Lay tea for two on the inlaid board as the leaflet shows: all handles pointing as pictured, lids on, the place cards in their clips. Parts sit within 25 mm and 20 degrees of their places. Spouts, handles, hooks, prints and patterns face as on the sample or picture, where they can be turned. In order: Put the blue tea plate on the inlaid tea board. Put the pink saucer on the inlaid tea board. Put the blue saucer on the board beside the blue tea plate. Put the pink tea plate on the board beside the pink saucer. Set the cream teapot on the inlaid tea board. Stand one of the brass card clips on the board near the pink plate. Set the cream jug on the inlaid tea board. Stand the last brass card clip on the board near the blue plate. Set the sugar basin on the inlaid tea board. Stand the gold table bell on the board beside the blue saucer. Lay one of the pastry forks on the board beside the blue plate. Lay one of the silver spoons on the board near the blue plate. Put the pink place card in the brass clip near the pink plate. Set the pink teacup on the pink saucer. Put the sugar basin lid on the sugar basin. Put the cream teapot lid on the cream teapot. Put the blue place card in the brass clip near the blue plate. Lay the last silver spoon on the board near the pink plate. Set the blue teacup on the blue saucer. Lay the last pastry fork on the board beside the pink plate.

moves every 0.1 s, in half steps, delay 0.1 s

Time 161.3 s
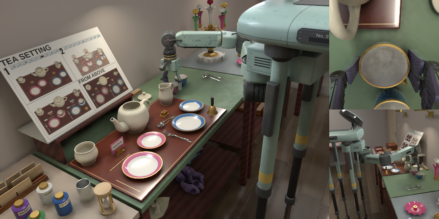C529 R498651578500600500419500558073e586598564

hold
hold
hold
R500500500500500500490
hold
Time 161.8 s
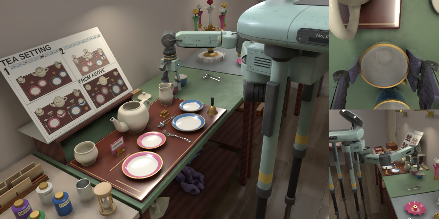C529 R498651578500600500419500558071e586598564

hold
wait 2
R500488500
R500474500
R501452498
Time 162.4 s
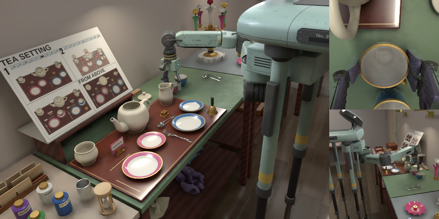C529 R498650578500600500419500558071e586598564

R500432496
R497412486
R494400476
R490398460
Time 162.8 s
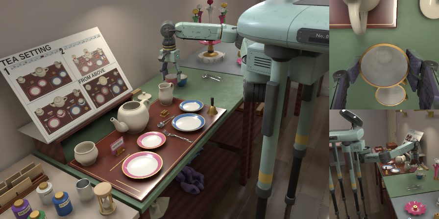C529 R497637577500600500419500558071e585591563

R488404444
R485420428
R482434414498504499500
R478450401498512499500
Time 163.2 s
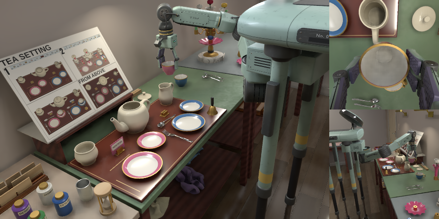C529 R495617566500600500419500558071e582580560

R479466400498520499500
R477478394500522500500
R476488392500524500500
R476496390497524501500e461484491
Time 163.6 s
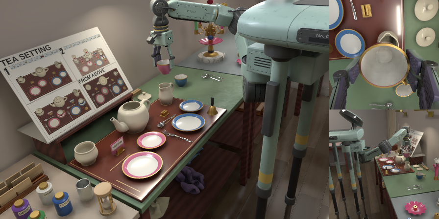C529 R490609545500600501426500568071e576572556

R477502393497524501500e452500496
R477508393498526499500e441508498
R476512390498526499500e434506494
R477514394500524500500e430508492
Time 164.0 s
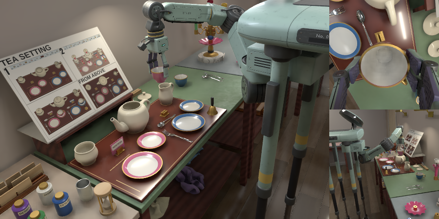C529 R485609521500600500440500580071e566570554

R476518392499524502500e425508488
R477524394497526501500e420512484
R478528397498526499500e420514480
R478536397498524499500e415520476
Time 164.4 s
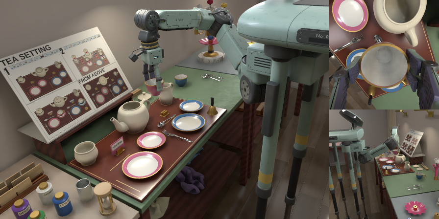C529 R480613498500600500455500589071e550571552

R477544399500524500500e416524474
R480558408499526502500e428516470
R483568423499524502500e437526475
R488574442499520502500e444544485
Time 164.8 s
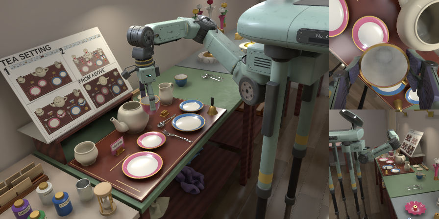C529 R476622477500600500472500596071e533575546

R492574465498514499500e460546493
R496558483498508499500e481530499
R498536495e493516502
R501514498e499508504
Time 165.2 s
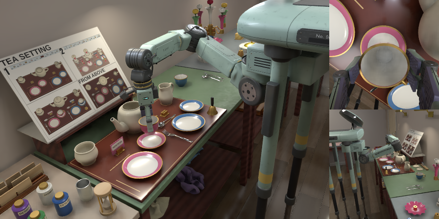C529 R474637468501600500483500599071e524583543

hold
hold
hold
R499504502
R499510502
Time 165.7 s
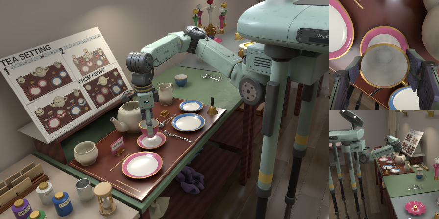C529 R474639468500600500483500599071e524584543

R500520500
R500526500
R500526500
R500524500
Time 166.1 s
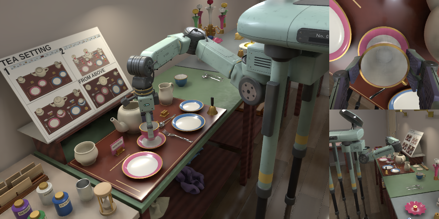C529 R474643468500600500483500599071e523585544

R500518500
R500512500
R500506500
R500502500500500500514
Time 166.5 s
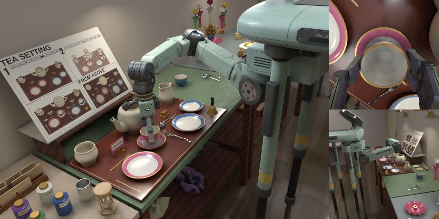C529 R474647468500600500483500599071e523587544

hold
hold
hold
hold
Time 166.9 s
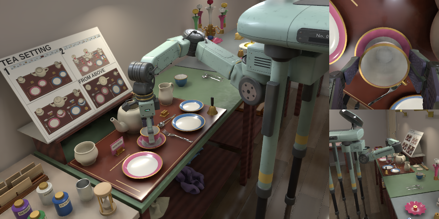C529 R474647468500600500483500599084e523587544

hold
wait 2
R500490500
R500476500
R500456500
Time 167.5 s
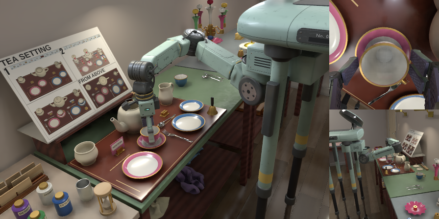C529 R474646468500600500483500599085e523587544

R500438504500502500500
R504422519500508500500
R506416534500516500460
R511426560500522500460
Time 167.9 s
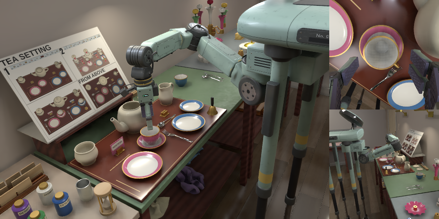C529 R474632471500600500487500599085e526581544

R513444582500526500460
R515466600500528500460
R516482607501528498463e573508539
R518496608501528498500e572516536
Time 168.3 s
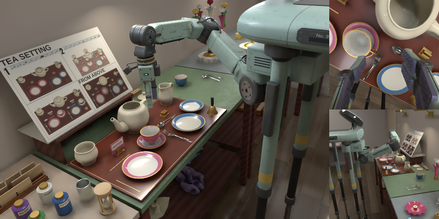C529 R477621489499600499506501600057e539577550

R516504607500528500500e571516532
R514508608502528501500e567514526
R510508607503528499500e559514521
R505508609503528499500
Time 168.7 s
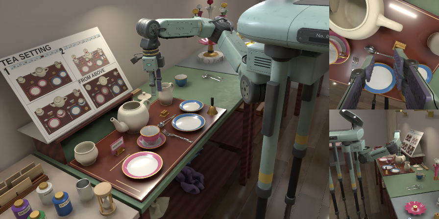C529 R480622512500600499526501596033e555580557

R498508611500528500500
R490510608500528500500
R481510609500530500500
R470508604502528501500
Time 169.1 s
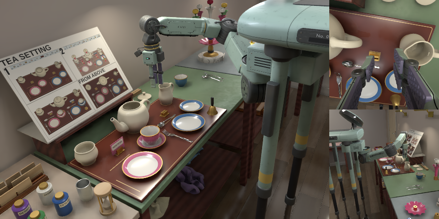C529 R480623535500600499546501589033e564583560

R460508603502528501500
R450512594503528499500
R443516592502528501500
R441528585502526501500
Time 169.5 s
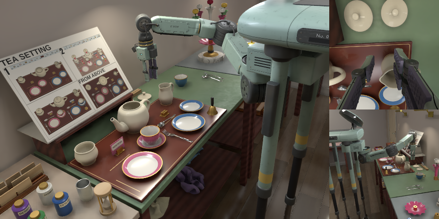C529 R471626556501600499564501577033e560584560

R446542573504526501500
R457556554504520501500
R472562534502514501500
R485552518
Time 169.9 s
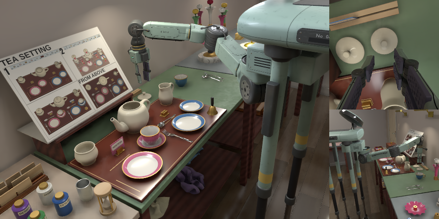C529 R462635570501600499575500566033e550588559

R493536506
R498516499
hold
hold
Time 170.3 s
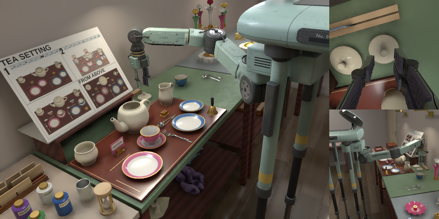C529 R460642572500600500577500564033e549592559

hold
R500506500
R498514499
R498528499
R498536499
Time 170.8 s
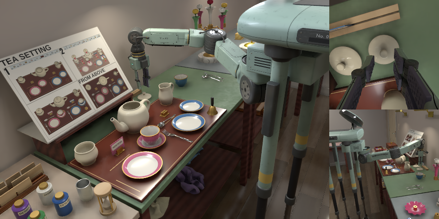C529 R460643572500600500577500564033e549593559

R500534500
R500528500
R500520500
R500516500502500501500
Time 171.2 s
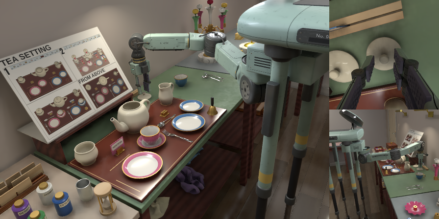C529 R460650572500600500577500564033e549596560

R500508500
hold
hold
R500500500500500500475
hold
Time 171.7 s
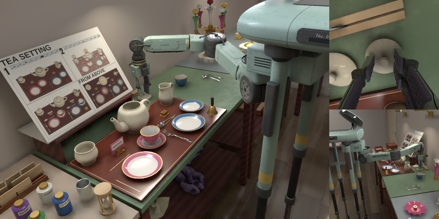C529 R460652572500600500577500564033e550597561

hold
hold
hold
hold
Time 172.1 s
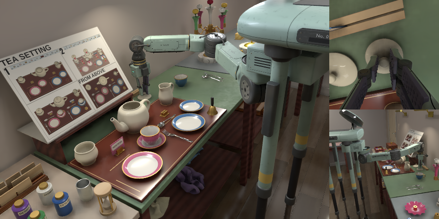C529 R460652572500600500577500564017e550597561

hold
hold
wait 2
R500488500
R500474500
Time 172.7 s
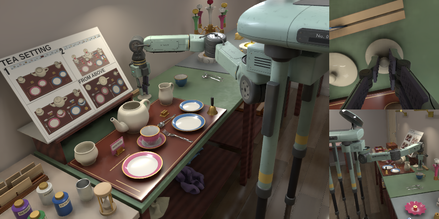C529 R460652572500600500577500564016e550597561

R501452498
R501432496
R506412490
R512400481e504458489
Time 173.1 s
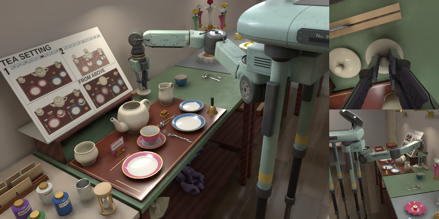C529 R460643571500600501577500564016e549592559

R524400466
R534414451
R546434432
R553460420
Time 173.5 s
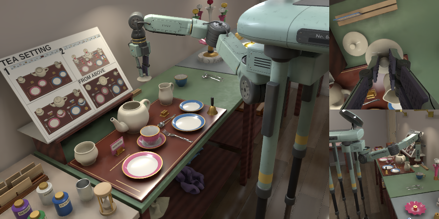C529 R465622564499600501577500564016e553583558

R549480407
R540494397
R516500393
R493500390
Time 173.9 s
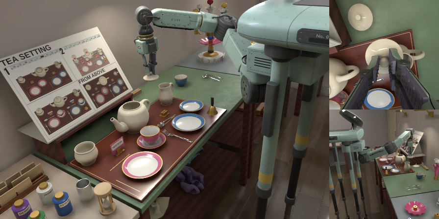C529 R475616546499600502577500564016e562578557

R473500393
R463498397
R453498400
R446498402e422492468
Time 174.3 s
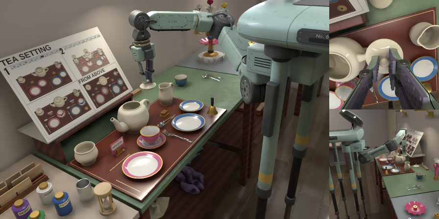C529 R470616523500600501577499564016e553574554

R441498402
R439498408
R436498411e410518456
R433498412e407526451
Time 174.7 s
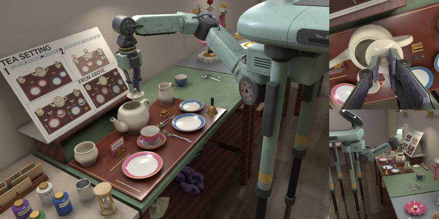C529 R458616502501600501577499564016e535571545

R433500414
R433500414
R432500411
R429504412
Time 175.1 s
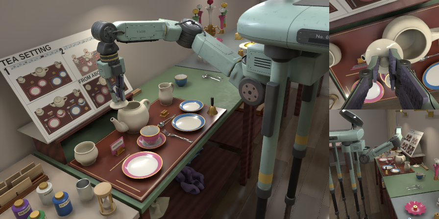C529 R444615483501600501577499564016e517574532

R431508413
R433512414
R434520416
R435530419
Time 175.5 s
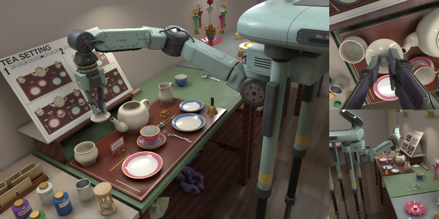C529 R429617465501600501577499564016e502576513

R443542433
R456548448
R474544473
R489532489
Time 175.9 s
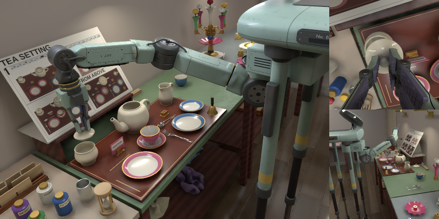C529 R418625450501600501577499564016e493582495

R496518499
hold
hold
hold
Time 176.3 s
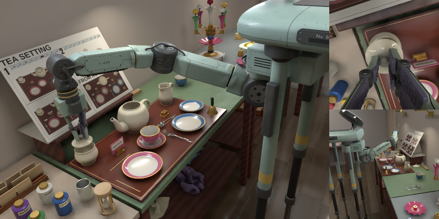C529 R416629448500600501577500564016e492584495

R501504503
R501510503
R501518503
R501522503
R501522503
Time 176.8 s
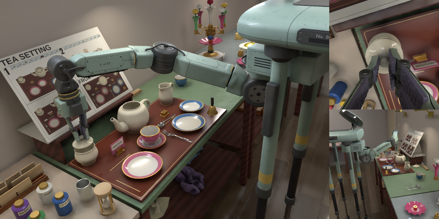C529 R416631449500600501577500564016e492585496

R500518500
R500516500
R500514500
R500514500
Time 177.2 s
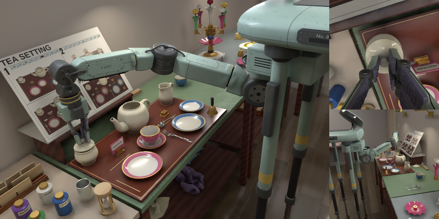C529 R417634449500600501577500564016e492586497

hold
hold
hold
R497506501
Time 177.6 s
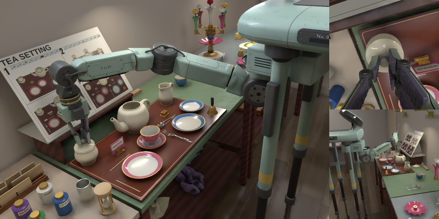C529 R417635449500600501577499564016e492586497

R497498501
R499482502
R500468500
R500468500
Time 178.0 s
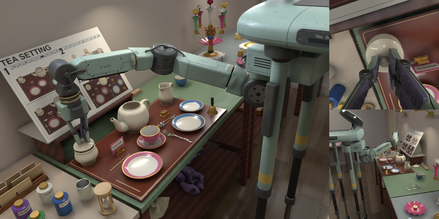C529 R416633449500600501577500564016e492586497

R501482498
R500492500
hold
hold
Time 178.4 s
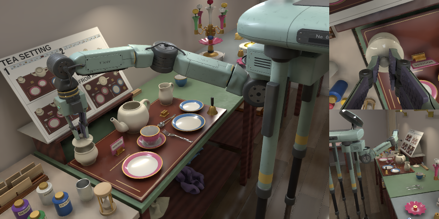C529 R416629449500600500577500564016e492584495

hold
R500506500
R500512500
R500520500
R500524500
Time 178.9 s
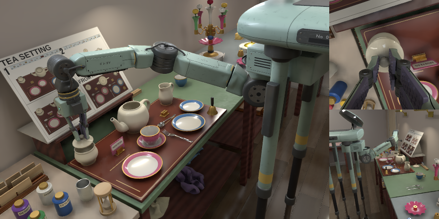C529 R417631449500600501577500564016e492584496

R500522500
R500520500
R500516500
R500514500
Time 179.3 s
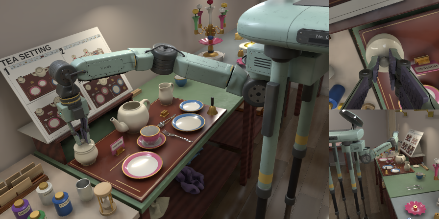C529 R417635449500600501577500564016e492586497

hold
hold
hold
R499506502
R499498502
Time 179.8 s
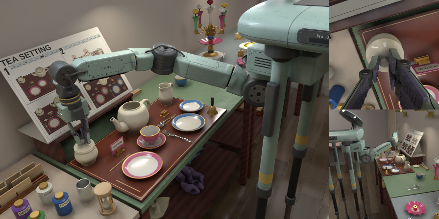C529 R417635449500600501577500564016e492586497

R500484500
R500470500
R500470500
R500480500
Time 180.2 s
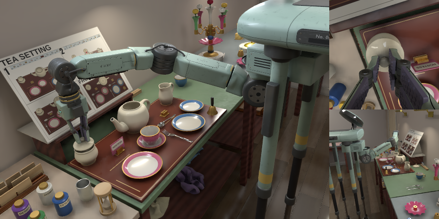C529 R417632449500600500577500564016e492585496

hold
R500496500
hold
hold
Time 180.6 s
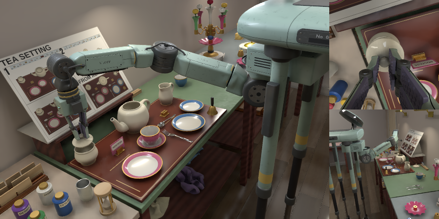C529 R417629449500600500577500564016e492584495

R498504499496500499500
R498508499493500495500
R497514501490500494500
R497518501487500490500
